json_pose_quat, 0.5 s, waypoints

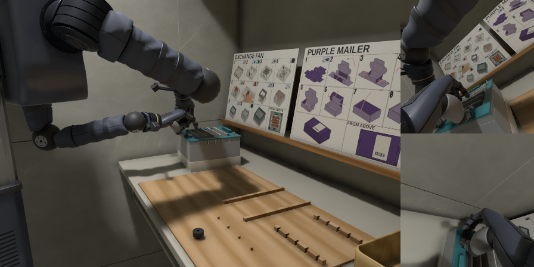R 581 39 940, 0 0 -100, 74 67 0, 17, tips 15 32 124, 24 64 125, 6 65 125, -10 41 58, -22 41 53. L 524 -83 945, 70 -21 -69, -66 19 -73, 11, tips 15 -29 124, 15 -66 125, 6 -44 74, -10 -40 66, -21 -40 59. Base. Camera -275 -886 1189, 71 67 -22, 69 -73 -3
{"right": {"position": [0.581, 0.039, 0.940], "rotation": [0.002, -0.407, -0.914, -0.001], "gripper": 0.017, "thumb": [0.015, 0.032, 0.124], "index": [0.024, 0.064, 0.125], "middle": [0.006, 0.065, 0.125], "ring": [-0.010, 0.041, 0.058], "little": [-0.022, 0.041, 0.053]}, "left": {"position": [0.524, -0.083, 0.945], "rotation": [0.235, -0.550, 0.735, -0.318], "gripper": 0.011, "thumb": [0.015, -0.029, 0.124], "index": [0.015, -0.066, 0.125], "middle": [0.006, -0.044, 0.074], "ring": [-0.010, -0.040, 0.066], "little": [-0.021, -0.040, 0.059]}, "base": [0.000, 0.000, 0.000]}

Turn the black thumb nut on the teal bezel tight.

{"right": {"position": [0.583, 0.038, 0.940], "rotation": [0.000, -0.657, -0.754, -0.001], "gripper": 0.019, "thumb": [0.015, 0.030, 0.124], "index": [0.024, 0.067, 0.126], "middle": [0.006, 0.067, 0.125], "ring": [-0.010, 0.041, 0.057], "little": [-0.021, 0.040, 0.053]}, "left": {"position": [0.525, -0.081, 0.937], "rotation": [0.235, -0.551, 0.738, -0.310], "gripper": 0.031, "thumb": [0.014, -0.008, 0.126], "ring": [-0.010, -0.040, 0.065], "little": [-0.022, -0.040, 0.058]}}
